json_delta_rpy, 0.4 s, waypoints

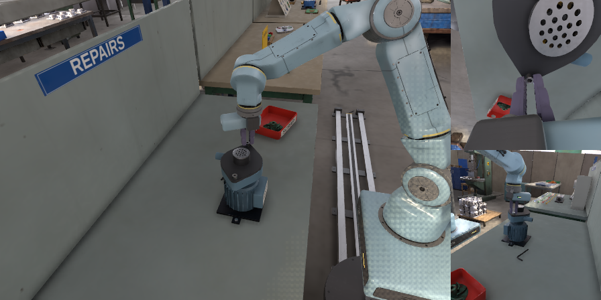R 535 -5 185, 0 1 -100, 88 48 1, 11. Camera 388 629 648, 26 -75 -61, -96 -29 -6

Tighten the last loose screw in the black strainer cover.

{"arm": {"position": {"x": 0.3, "y": 4.3, "z": 0.0}, "rotation": {"roll": 0.1, "pitch": 0.4, "yaw": -43.0}, "grip": 0.11}}
